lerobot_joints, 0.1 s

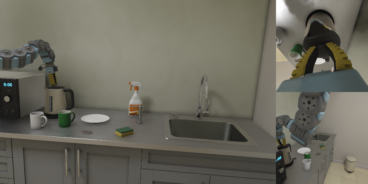R joints -75 10 35 22 56 -38 77, 532 379 1179, 19 -3 -98, 18 98 0, 24. Torso joints 562. Base. Camera 711 -1386 1462, 25 95 -19, 97 -25 4
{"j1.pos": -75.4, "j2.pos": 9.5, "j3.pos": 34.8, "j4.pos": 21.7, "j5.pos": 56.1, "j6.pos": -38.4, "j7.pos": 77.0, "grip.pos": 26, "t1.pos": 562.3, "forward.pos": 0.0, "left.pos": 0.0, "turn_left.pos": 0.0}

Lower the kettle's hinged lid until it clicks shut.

{"j1.pos": -75.8, "j2.pos": 9.3, "j3.pos": 34.5, "j4.pos": 21.5, "j5.pos": 55.3, "j6.pos": -38.0, "j7.pos": 76.7, "grip.pos": 22, "t1.pos": 562.1, "forward.pos": 0.1, "left.pos": -0.1, "turn_left.pos": 0.0}
